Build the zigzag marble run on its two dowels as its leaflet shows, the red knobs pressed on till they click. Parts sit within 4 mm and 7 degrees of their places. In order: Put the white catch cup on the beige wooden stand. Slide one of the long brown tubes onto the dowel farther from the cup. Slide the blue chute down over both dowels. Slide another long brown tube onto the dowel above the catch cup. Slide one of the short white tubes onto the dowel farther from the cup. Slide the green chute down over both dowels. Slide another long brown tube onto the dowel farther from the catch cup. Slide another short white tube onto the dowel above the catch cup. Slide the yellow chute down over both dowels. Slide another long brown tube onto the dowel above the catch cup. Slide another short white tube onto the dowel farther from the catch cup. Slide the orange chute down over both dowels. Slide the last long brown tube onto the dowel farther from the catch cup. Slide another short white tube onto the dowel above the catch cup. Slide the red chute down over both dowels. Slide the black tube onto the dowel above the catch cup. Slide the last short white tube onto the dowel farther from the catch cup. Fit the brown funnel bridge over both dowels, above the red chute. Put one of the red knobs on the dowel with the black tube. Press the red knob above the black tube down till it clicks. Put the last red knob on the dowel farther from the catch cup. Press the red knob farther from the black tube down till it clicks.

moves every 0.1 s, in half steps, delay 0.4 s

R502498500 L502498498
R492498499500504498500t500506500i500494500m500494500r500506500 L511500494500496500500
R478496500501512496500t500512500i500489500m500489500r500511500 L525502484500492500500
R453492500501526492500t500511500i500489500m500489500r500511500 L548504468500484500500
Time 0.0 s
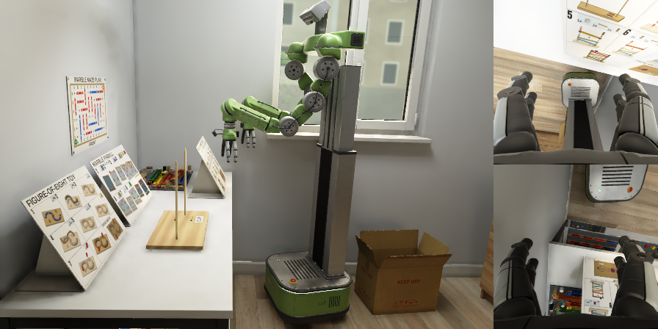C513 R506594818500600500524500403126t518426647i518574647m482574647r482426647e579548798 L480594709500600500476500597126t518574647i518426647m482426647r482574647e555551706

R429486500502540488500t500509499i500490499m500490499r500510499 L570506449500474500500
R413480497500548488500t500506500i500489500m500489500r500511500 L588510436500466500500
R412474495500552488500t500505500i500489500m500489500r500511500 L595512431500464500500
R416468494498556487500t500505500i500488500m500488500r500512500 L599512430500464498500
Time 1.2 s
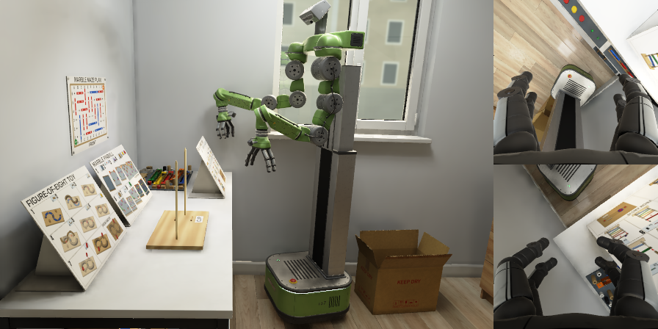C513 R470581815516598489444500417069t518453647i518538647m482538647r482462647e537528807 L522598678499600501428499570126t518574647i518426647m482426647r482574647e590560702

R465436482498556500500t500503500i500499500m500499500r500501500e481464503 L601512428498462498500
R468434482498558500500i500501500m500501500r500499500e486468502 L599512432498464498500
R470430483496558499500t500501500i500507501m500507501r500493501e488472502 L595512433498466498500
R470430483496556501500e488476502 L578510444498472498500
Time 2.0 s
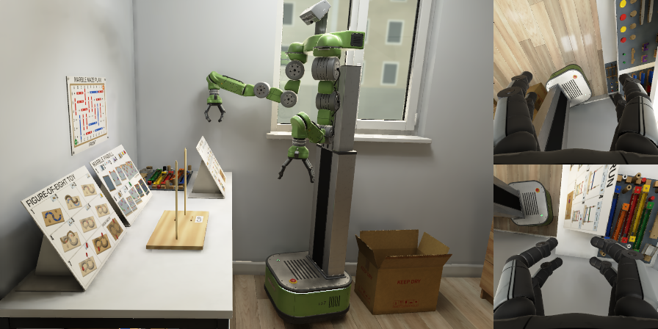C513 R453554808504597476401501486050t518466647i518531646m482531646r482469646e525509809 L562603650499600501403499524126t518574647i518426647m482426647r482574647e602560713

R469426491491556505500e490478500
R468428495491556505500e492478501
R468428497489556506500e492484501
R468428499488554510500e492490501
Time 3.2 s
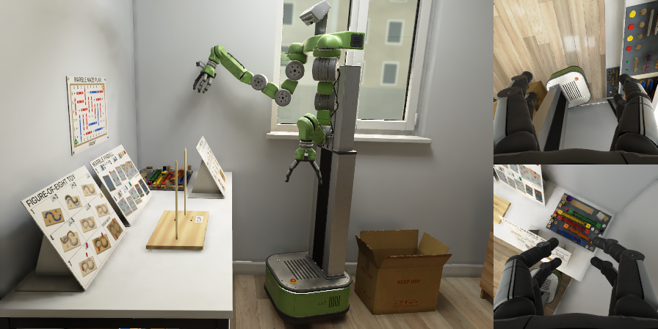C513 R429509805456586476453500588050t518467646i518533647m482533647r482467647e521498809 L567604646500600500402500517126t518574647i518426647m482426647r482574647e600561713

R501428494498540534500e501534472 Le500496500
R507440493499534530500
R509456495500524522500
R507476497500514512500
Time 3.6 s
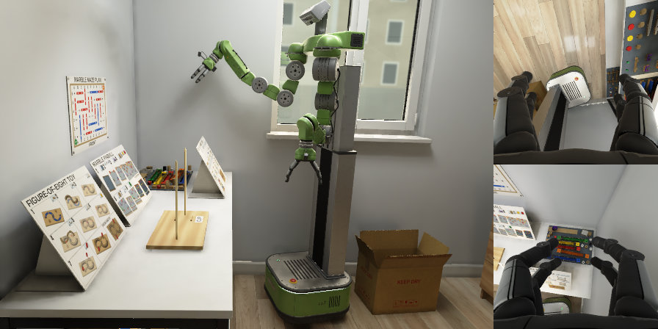C513 R424494806432572490486500599050t518467646i518533647m482533647r482467647e522502806 L567604646500600500402500517126t518574647i518426647m482426647r482574647e600561713

R504490501
hold
hold
hold
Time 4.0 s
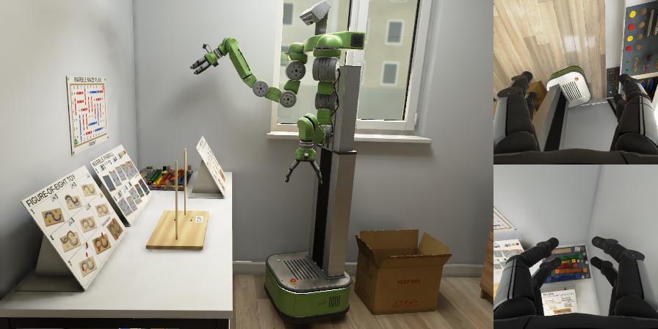C513 R424482805419558506507500600050t518467646i518533647m482533647r482467647e522507801 L567604645500600500402500517126t518574647i518426647m482426647r482574647e600560713

hold
R504498499
R506498499 L504498499
hold
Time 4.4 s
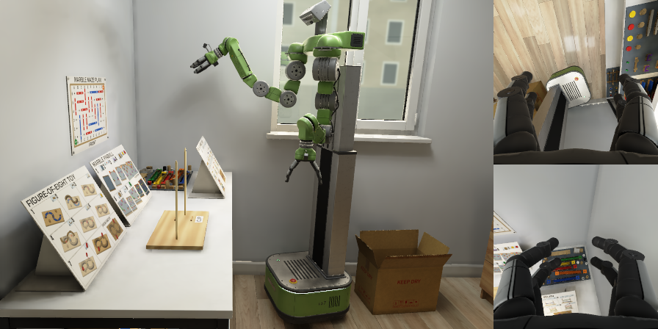C513 R424482805418557507509501600050t518467646i518533647m482533647r482467647e522507800 L567604646500600500402500517126t518574647i518426647m482426647r482574647e600560713

hold
hold
B504498500
B515494500
B528489500
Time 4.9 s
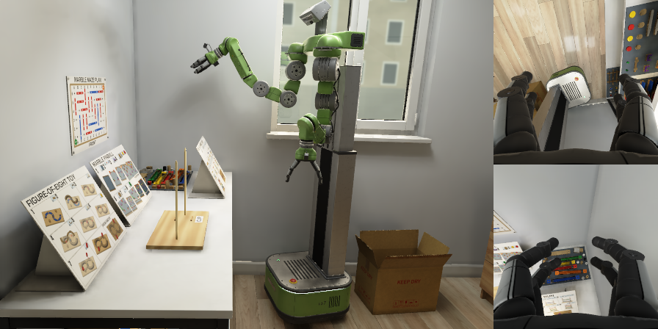C513 R425482805418557507509500600050t518467646i518533647m482533647r482467647e523507800 L568604645500600500402500517126t518574647i518426647m482426647r482574647e600560713

L491500503 B537486500
R479512505500500498500 B541484500
B539484500
B531488500
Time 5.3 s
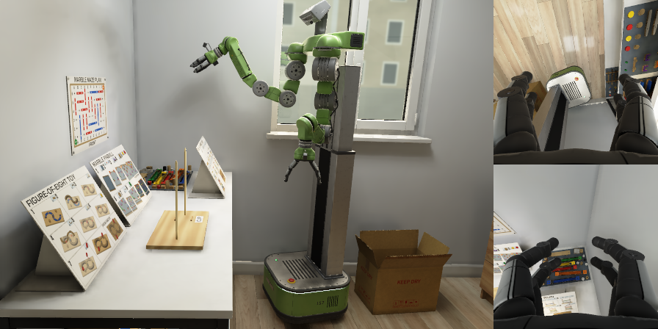C513 R423481805418557507509500600050t518467646i518533647m482533647r482467647e520507801 L565604646499600500402499517126t518574647i518426647m482426647r482574647e597560713

R514492500 B517494500
B508495500
B512488500
B524477500
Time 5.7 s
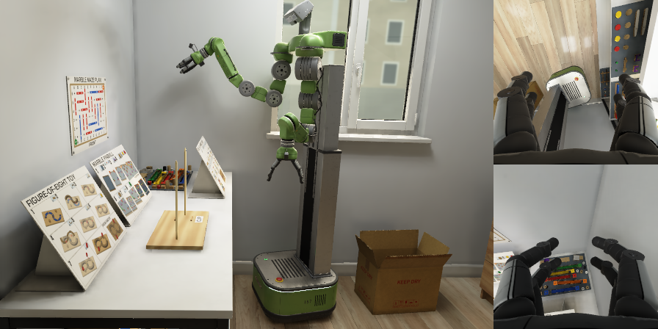C513 R401483808419558507509500600050t518467646i518533647m482533647r482467647e503507803 L545604648501600500402501517126t518574647i518426647m482426647r482574647e580560715

B534469500
B538465499
B536467499
B528475500
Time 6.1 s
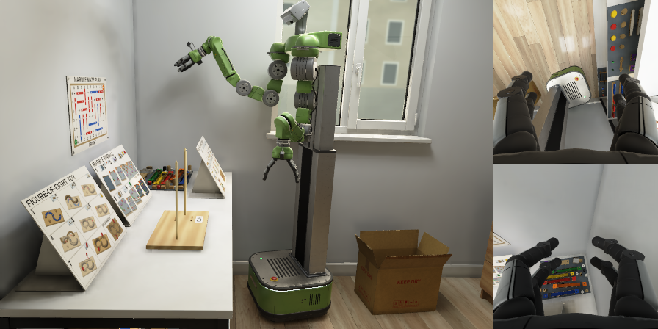C513 R400480809418556507509500600050t518467646i518533647m482533647r482467647e496507805 L542604650499600500401499517126t518574647i518426647m482426647r482574647e573560718

B514487500
hold
hold
hold
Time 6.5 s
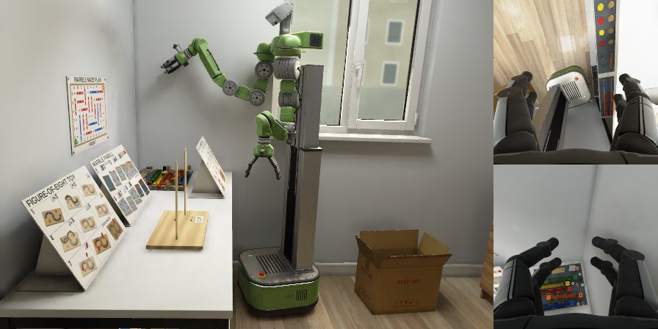C513 R375484822419559507509500600050t518467646i518533647m482533647r482467647e478507815 L519604662501600499402501518126t518574647i518426647m482426647r482574647e556560727

hold
hold
hold
hold
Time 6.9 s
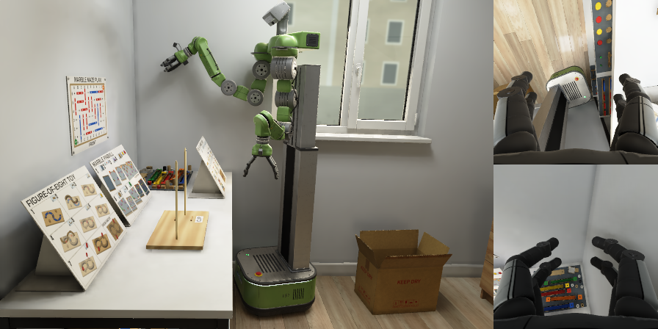C513 R379480821418557507509500600050t518467646i518533647m482533647r482467647e475507817 L521604661499600500402499517126t518574647i518426647m482426647r482574647e551560730

hold
hold
hold
R505498497 L502502498
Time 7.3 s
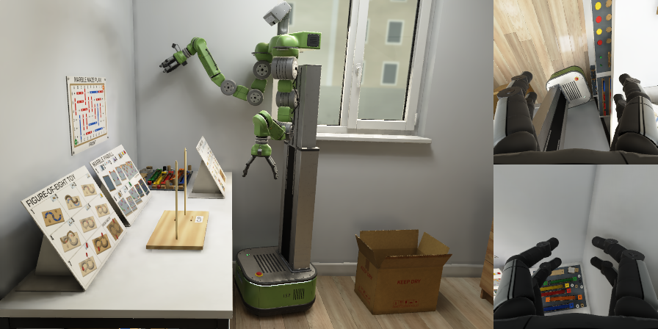C513 R375483822419558507509500600050t518467646i518533647m482533647r482467647e474507817 L518604662500600500402500518126t518574647i518426647m482426647r482574647e552560729

R496510499e496508499 L498508500e498508498
R493524503e498520500 L496518501e500520498
R497534504e500532500 L498530502e500532500
R504540503e502540500 L502540502e500540500
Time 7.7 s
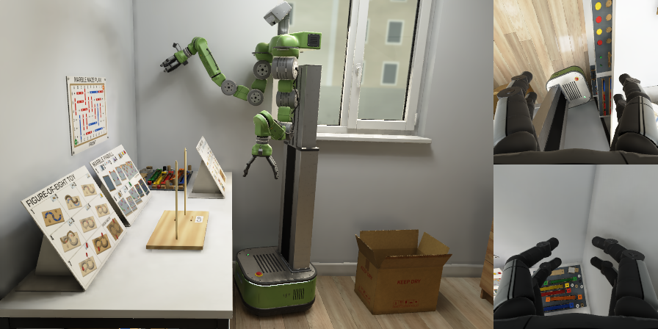C513 R377481822418557507509500600050t518467646i518533647m482533647r482467647e475507817 L520604662500600500402500517126t518574647i518426647m482426647r482574647e552560730

R508546501e502548500 L504550501e502544502
R506548499e502550500 L504552499e500546502
R504548499e500548500 L504550499e500546500
R502546500e498546500 L502544500e500546500
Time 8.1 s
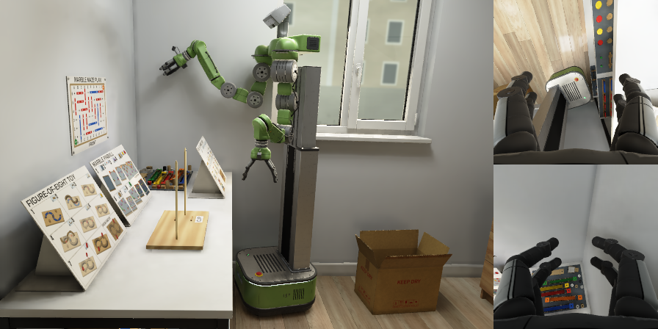C513 R376488822419558507509500600050t518467646i518533647m482533647r482467647e474511817 L519609662500600500402500518126t518574647i518426647m482426647r482574647e552564729

R500544500e498544500 L500542500e500546500
R500544500e500544500 L500546500e500546500
R502544500e500546500 L502546500e500546500
R504544501e500546500 L502544500e500546500
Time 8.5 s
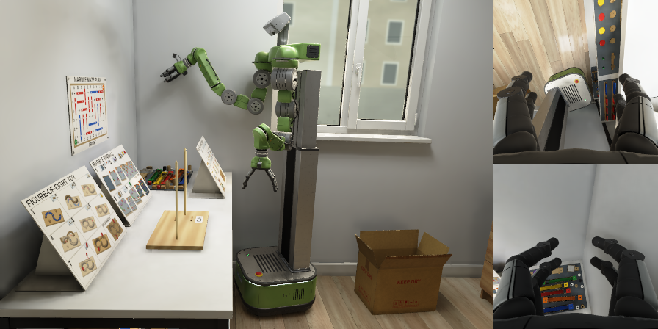C513 R377498822418557507509500600050t518467646i518533647m482533647r482467647e475521817 L519620662500600500402500517126t518574647i518426647m482426647r482574647e552573730

R504542501e498544500 L502542500e500546500
R504544501e498544500 L502544500e500546500
R502544500e498544500 L502544500e500546500
R502544500e500546500 L502546500e500546500
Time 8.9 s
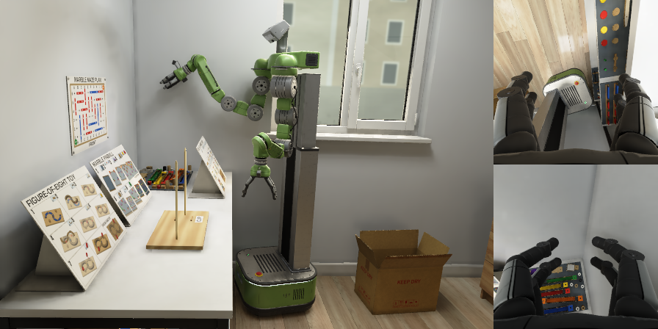C513 R376508822418557507509500600050t518467646i518533647m482533647r482467647e475531817 L519630662500600500402500518126t518574647i518426647m482426647r482574647e552583730

R502542500e498544500 L502544500e500546498
R504542501e498544500 L502542500e500546498
R504536501e496540499 L500536500e498544498
R502526500e496532499 L500528500e498538498
